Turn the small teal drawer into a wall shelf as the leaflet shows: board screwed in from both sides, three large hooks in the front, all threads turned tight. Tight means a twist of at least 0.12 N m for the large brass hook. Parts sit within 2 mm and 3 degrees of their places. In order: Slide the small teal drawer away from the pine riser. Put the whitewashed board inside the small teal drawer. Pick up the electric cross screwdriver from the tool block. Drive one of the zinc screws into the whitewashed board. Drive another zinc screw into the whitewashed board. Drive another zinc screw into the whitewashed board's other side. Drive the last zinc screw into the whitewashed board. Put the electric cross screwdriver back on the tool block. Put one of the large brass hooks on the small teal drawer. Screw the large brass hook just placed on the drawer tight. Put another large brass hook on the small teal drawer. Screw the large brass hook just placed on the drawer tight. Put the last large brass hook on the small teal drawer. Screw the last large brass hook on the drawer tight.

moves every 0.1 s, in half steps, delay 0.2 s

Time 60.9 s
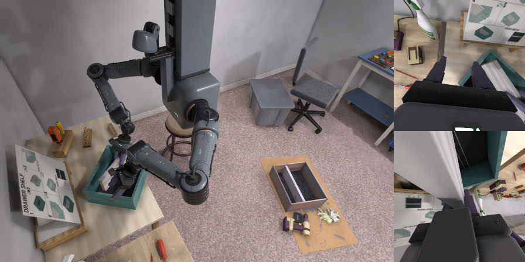C546 R406781453475580445591500458024e374697545 L416753395442577473457500590060e507683362

R500528502
R502536502
R502538502500496500500
R502540500500490500500
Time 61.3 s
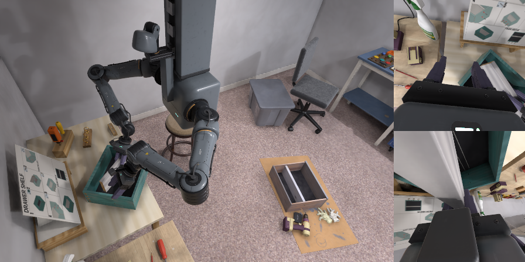C546 R406786453475580445591500458024e374700545 L416753395442577473457500590060e507683362

R500540500500486500500
R502540502500482500500
R504540501500478500500e501504504
R502540500500478500500
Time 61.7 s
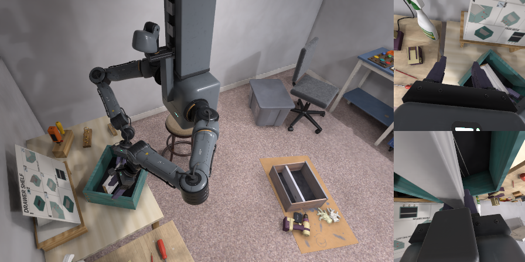C546 R406796453480580443594500466024e375705547 L416753395442577473457500590060e507683362

R502538500500480500500
R504536501500484498500e506524509
R502530500500490500500e508534519
R500526502500496500500
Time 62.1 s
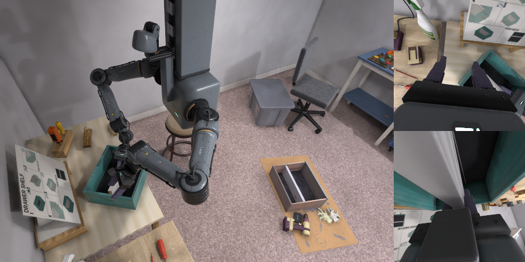C546 R407805453489580441598500482024e376708548 L416753395442577473457500590060e507683362

R500522502
R500516500
R500510500
R500506500
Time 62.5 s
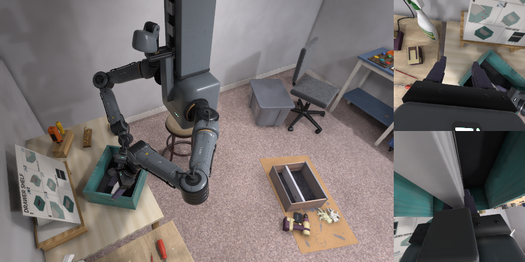C546 R407811453491580440599500485024e377712549 L416753395442577473457500590060e507683362

hold
hold
hold
hold
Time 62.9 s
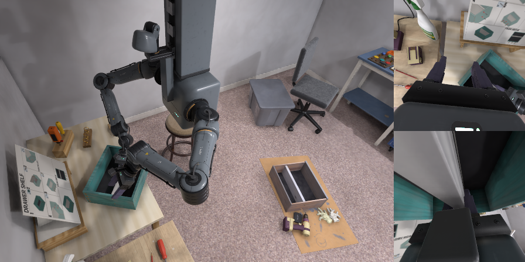C546 R407813453491580441599500485024e377713548 L416753395442577473457500590060e507683362

R500500500500500500531
hold
hold
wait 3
R500494500
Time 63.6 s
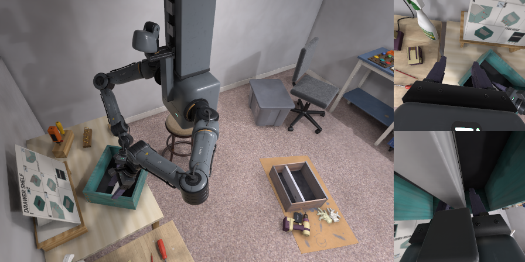C546 R407813453491580440599500485055e377713548 L416753395442577473457500590060e507683362

R500480500
R500456500
R498432500
R493424504501506496511
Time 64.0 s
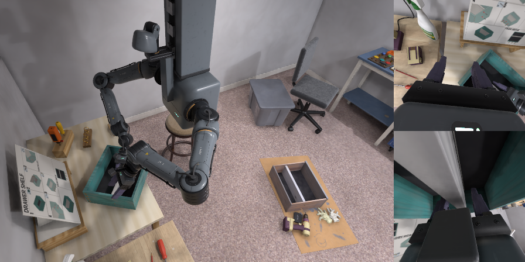C546 R407811453491580440599500485055e377712549 L416753395442577473457500590060e507683362

R483428508502516489500e490454519
R469442515502532479500e492462528
R452460523501550469500e498476535
R441476529502564461500e499484541
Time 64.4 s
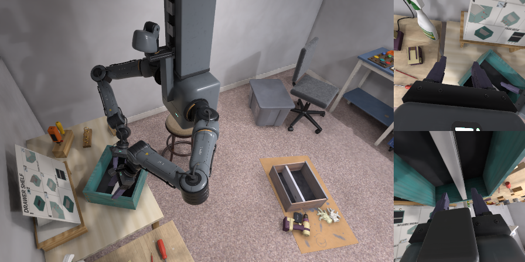C546 R405795454491580441598496479058e374703553 L416753395442577473457500590060e507683362

R433480531501572459500
R432484534503574458500
R432484534501576459500
R432484534500578461500
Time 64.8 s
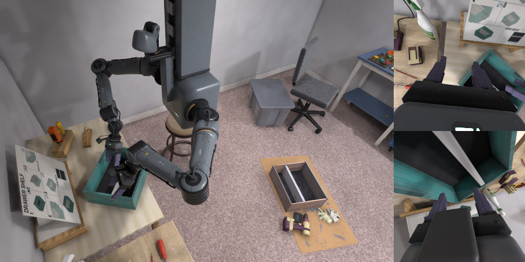C546 R391787461487584448568469433066e374698564 L416753395442577473457500590060e507683362

R432484536500578463500e503488522
R432484534498578464500e502486520
R430482534498578466500
R432484536499580467500
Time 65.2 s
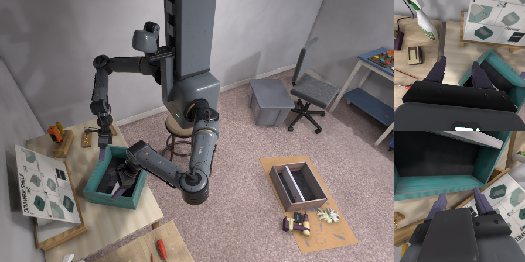C546 R378784468485588455515457411066e375697569 L416753395442577473457500590060e507683362

R432482534498580472500
R432484534496580472500
R432484534496582474500e499490504
R432484536497584476500
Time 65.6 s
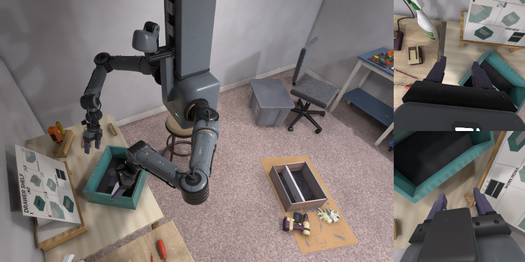C546 R362780476482591464451460423066e376696573 L416753395442577473457500590060e507683362

R432480534495582477500
R432482536495582479500
R432484536494584481500
R432484534495584485500
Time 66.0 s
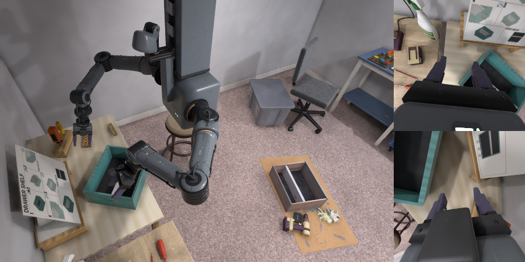C546 R345776485480594473406474478066e376694573 L416753395442577473457500590060e507683362

R432482534495584485500e497494484
R431480532493584487500e496490482
R432482534492584490500e496494480
R434484535492584492500e495496477
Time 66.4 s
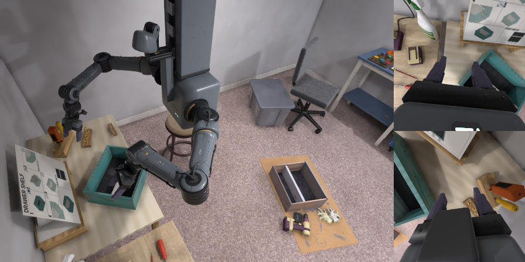C546 R329772493478596482410487542066e375693570 L416753395442577473457500590060e507683362

R432482536492586493500e496494472
R428484536491580496500
R426490537493570497500
R423498540496554499500
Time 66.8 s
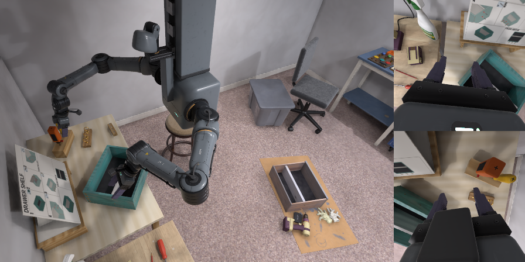C546 R314768501475597491454496589066e374693564 L416753395442577473457500590060e507682362

R416506539496532501500
R424512535498514500500
R442510525
R466504514500500502500
